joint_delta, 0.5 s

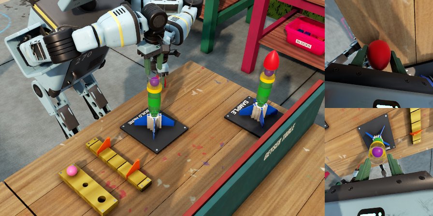R joints 150 17 -98 82 -60 96 78, 501 -56 315, 0 0 -100, -23 -97 0, 44. L joints 118 47 -101 134 81 -82 140, 359 173 47, 1 0 -100, 79 -62 1, 56. Torso joints 391. Base. Camera 1185 -928 1105, -44 60 -66, 80 61 2

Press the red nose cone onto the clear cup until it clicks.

R535662487614502527457500 L609426593416679429465497 B500500500
